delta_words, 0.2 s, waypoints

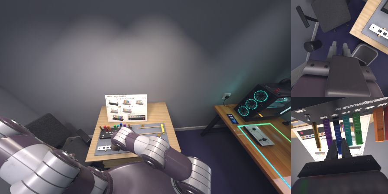R -220 812 448, -9 45 89, -100 0 -10, 17. L -485 718 155, -34 93 15, 89 27 36, 22. Base. Camera 932, 0 70 72, 100 0 0

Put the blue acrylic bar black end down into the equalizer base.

R right 0 tipnear 1 close 17 L right 0 B500500500
